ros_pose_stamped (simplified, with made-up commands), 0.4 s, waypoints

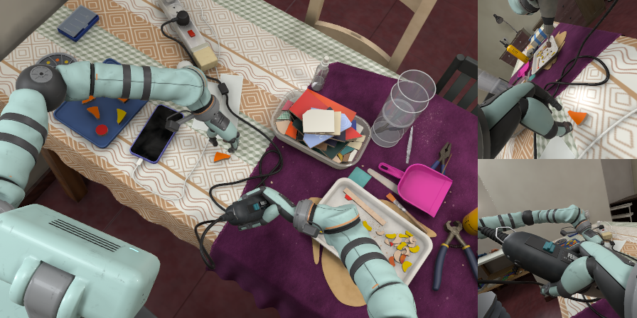R 447 -26 161, -79 48 -37, 49 87 8, 13, tips 11 14 106, 21 47 104, 5 33 91. L 594 132 43, 0 0 -100, -27 96 0, 15, tips 13 -20 105, 13 -59 106, 5 -36 62. Base. Camera 126 -202 1155, 38 23 -90, 63 -77 7
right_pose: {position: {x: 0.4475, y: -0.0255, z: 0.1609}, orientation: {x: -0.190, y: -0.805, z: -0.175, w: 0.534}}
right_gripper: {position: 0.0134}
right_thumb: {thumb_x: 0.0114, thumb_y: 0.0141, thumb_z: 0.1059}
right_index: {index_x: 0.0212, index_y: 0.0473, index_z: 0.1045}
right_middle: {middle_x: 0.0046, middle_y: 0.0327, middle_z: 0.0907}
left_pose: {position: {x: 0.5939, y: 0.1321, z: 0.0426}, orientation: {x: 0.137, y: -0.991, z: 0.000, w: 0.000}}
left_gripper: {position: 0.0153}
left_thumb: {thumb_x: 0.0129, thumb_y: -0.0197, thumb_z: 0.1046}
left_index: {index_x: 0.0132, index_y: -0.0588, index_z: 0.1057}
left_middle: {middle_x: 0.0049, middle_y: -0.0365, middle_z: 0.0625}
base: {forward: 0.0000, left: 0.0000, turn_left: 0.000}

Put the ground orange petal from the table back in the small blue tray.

right_pose: {position: {x: 0.4474, y: -0.0258, z: 0.1620}, orientation: {x: -0.190, y: -0.806, z: -0.174, w: 0.533}}
right_gripper: {position: 0.0003}
right_thumb: {thumb_x: 0.0149, thumb_y: 0.0286, thumb_z: 0.1051}
right_index: {index_x: 0.0169, index_y: 0.0332, index_z: 0.0988}
right_middle: {middle_x: 0.0051, middle_y: 0.0294, middle_z: 0.0870}
left_pose: {position: {x: 0.5849, y: 0.1337, z: 0.0429}, orientation: {x: -0.117, y: -0.993, z: 0.001, w: 0.002}}
left_gripper: {position: 0.0157}
left_thumb: {thumb_x: 0.0132, thumb_y: -0.0197, thumb_z: 0.1048}
left_index: {index_x: 0.0131, index_y: -0.0591, index_z: 0.1057}
left_middle: {middle_x: 0.0053, middle_y: -0.0365, middle_z: 0.0623}
base: {forward: 0.0000, left: -0.0001, turn_left: 0.000}
